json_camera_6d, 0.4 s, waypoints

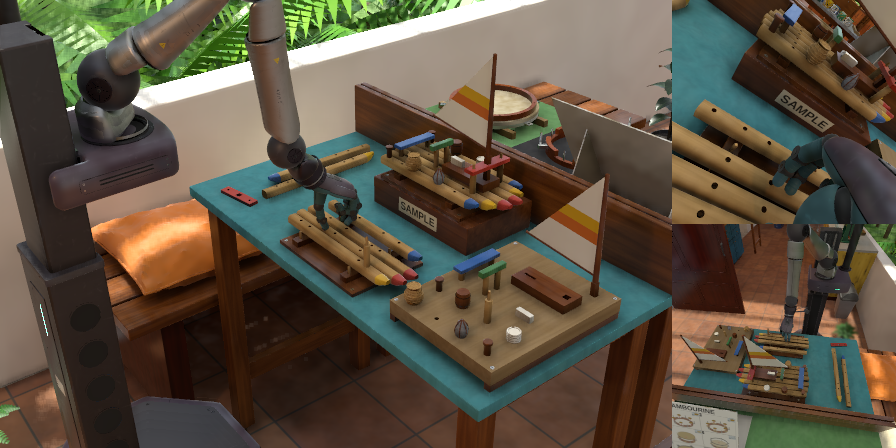R -1 -6 1810, 2 86 51, 87 -27 41, 34, tips 15 22 125, 24 71 125, 6 71 125, -10 41 66, -22 39 60. Base. Camera 986, -3 -86 -50
{"arm": {"position": [-0.001, -0.006, 1.810], "rotation": [-0.492, -0.436, 0.754, 0.871, -0.267, 0.413], "gripper": 0.034, "thumb": [0.015, 0.022, 0.125], "index": [0.024, 0.071, 0.125], "middle": [0.006, 0.071, 0.125], "ring": [-0.010, 0.041, 0.066], "little": [-0.022, 0.039, 0.060]}, "base": [0.000, 0.000, 0.000]}

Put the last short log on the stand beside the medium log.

{"arm": {"position": [-0.013, -0.074, 1.930], "rotation": [-0.002, -0.501, 0.866, 1.000, -0.019, -0.009], "gripper": 0.034, "thumb": [0.015, 0.023, 0.125], "index": [0.024, 0.071, 0.126], "middle": [0.006, 0.071, 0.125], "ring": [-0.010, 0.041, 0.065], "little": [-0.021, 0.039, 0.060]}, "base": [0.000, 0.000, 0.000]}
